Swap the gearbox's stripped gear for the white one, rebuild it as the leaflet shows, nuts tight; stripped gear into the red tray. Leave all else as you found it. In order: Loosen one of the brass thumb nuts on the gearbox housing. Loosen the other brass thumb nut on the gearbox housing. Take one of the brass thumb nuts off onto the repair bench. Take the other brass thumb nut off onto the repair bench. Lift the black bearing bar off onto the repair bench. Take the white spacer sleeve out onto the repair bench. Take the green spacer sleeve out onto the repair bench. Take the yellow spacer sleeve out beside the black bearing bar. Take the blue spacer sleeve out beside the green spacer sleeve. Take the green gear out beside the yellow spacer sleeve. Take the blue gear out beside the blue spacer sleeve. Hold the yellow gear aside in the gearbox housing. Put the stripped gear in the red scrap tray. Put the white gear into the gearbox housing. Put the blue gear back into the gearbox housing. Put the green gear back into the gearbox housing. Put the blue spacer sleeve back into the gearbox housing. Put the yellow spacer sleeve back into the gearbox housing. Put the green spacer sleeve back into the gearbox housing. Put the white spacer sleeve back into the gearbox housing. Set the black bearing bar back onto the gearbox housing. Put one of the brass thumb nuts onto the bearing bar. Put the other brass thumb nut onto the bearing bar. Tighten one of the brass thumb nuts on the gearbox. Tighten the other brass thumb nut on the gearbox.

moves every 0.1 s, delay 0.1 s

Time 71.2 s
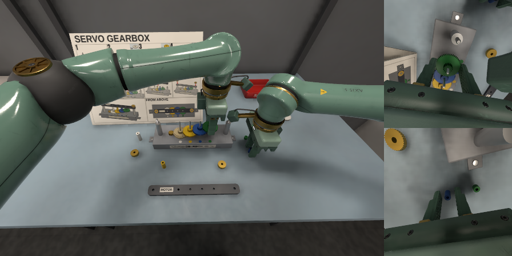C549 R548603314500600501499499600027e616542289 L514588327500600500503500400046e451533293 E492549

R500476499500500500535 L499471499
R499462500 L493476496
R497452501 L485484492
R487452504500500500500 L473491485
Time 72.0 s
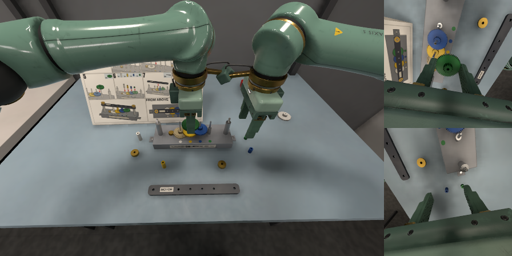C549 R536576317500600501499499600062e607530296 L497576317501600501503501400046e432524292 E492549

R447500516 L454500474
R447502516 L454501474
R451508515 L455504475
R468523510 L461516478
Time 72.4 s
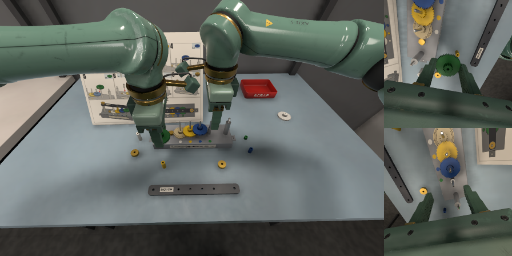C549 R513576324500600500499500600062e586528307 L478577307501600500503500400046e411523286 E492549

R486537505 L468529481
R497536502 L480540488
R499524500 L491545494
R500511499 L497541497
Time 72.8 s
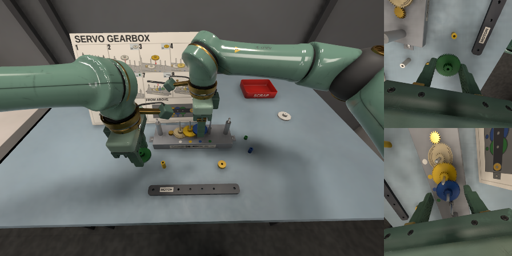C549 R507588327500600500499500600062e578535310 L466588300500600500503500400046e398530280 E492549

R501504499500500500460 L499532499
R501500499500500500460 L500521499
R500499500500500500460 L501513499
R500499499500500500490
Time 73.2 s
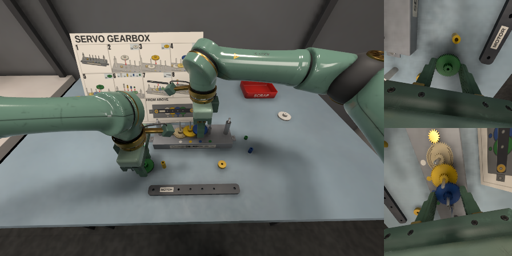C549 R507591326499600500499500600046e578537310 L465603300499600499503499400046e397541280 E492549

R500499499500500500490 L500501499500500499516
R500500499500500500490
hold
hold
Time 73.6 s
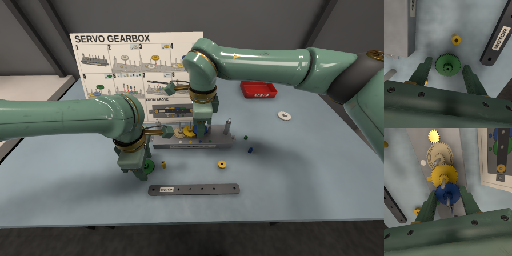C549 R507591327499600500499500600046e578537310 L465604300500600499503499400062e397542280 E492549

L500499500
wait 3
R500493499 L500490499
R500485499 L500478499
R500472499 L500465499e501479500
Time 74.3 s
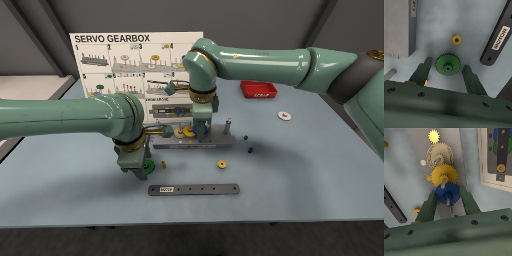C549 R507590326500600500499500600046e578536310 L465603300500600499503499400062e397541280 E492549

R501465499 L501457500
R507470494 L505454504
R515480487 L512456509500500501500
R527491478 L524469517
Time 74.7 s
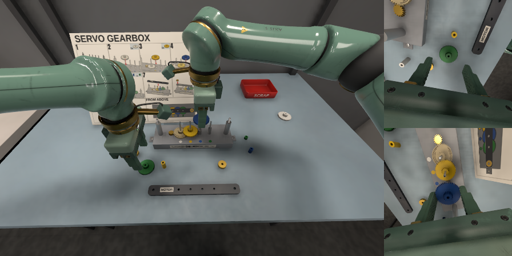C549 R508578325499600500499500600046e579529309 L466586300501600500503500400062e398529280 E492549

R537497469500500500500 L533482526
R543499465 L538493530
R543501464 L539498531
R540510466 L539500531
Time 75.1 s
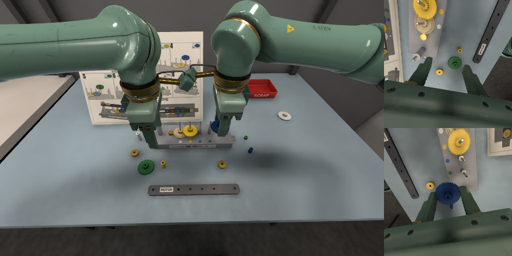C549 R522576314499600502499498600046e594529304 L479576310500600499503499400062e411522286 E492549

R536522469 L539502531
R525537478 L535510528
R514547488 L528520523
R505546495 L515531514
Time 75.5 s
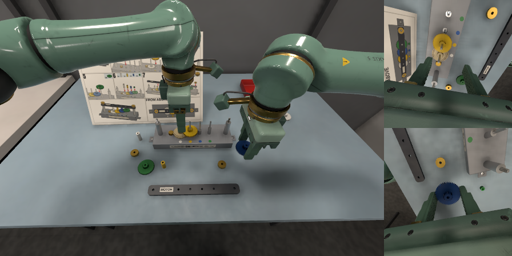C549 R537585302499600501499499600046e609535295 L494577323500600499503499400062e430525292 E492549

R501538498 L505537505
R500525499e500511499 L500531500
R500515499e501505499 L500521499
R500506499 L500510499
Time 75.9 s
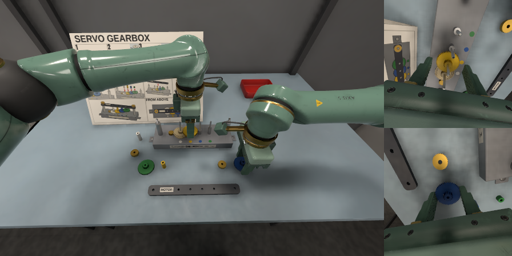C549 R538602301500600501499499600046e611544294 L499591327500600499503499400062e435534294 E492549

hold
hold
hold
R500499500500500500516 L500500499500500500460
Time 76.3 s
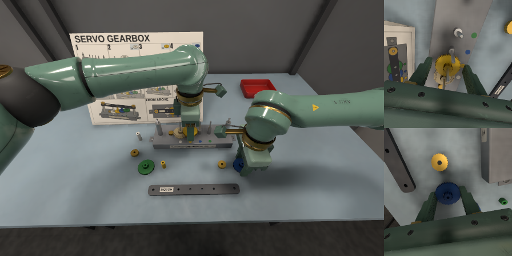C549 R538603301500600501499499600046e611544294 L498594327500600500503500400062e435536294 E492549

L500500499500500500460
L500499500500500500460
L500499500500500500490
L500499499500500500490
L500500499500500500490
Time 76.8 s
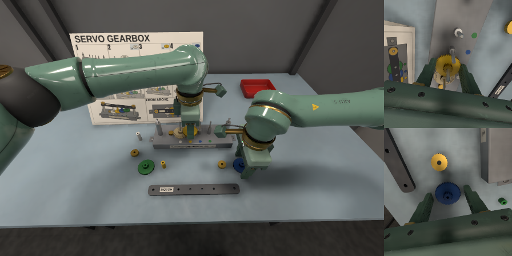C549 R538603301500600501499499600062e611544294 L498594327500600500503500400046e435536294 E492549

hold
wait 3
R500490499 L500493499
R500478500 L500484499
R500465499 L500468499
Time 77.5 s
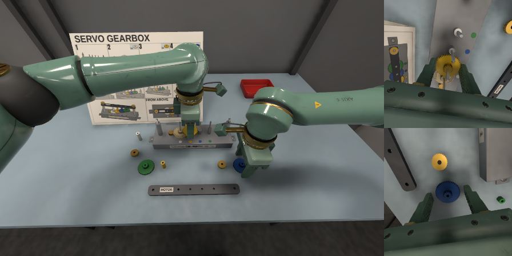C549 R538601301499600501499499600062e611544294 L498592327500600499503499400046e435535294 E492549

R498455500 L498458499
R493452503 L492464497
R485456507 L483479495
R472470514 L469491492
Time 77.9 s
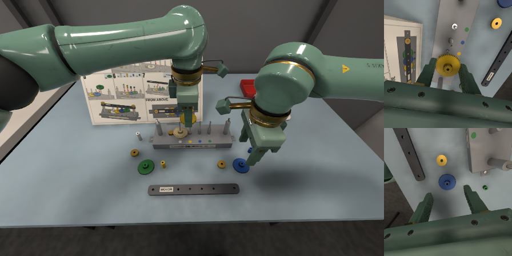C549 R537582302499600501499499600062e609535295 L496578326500600500503500400046e434526293 E492549

R461484521 L456497489
R455494524 L449499487
R455498524e456493519 L449499486
R455500524 L449500486e453507481
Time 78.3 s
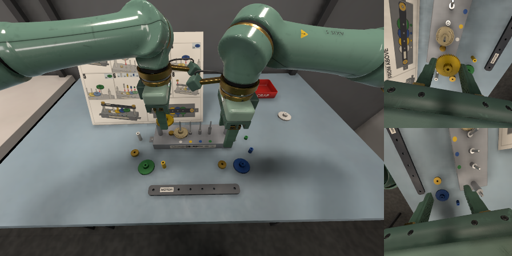C549 R520576311500600500499500600062e595530304 L478576321501600500503500400046e417524289 E492549

R455500524 L449500486e455507478
R455501524 L450500486
R456502523 L453499487
R463513519 L464500489
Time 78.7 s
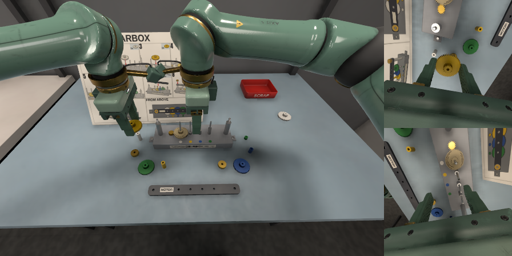C549 R501576321500600499499501600062e575528309 L457576315501600500503500400046e398527279 E492549

R472526515 L475500493
R486537509 L488500496
R496539503
R500532500
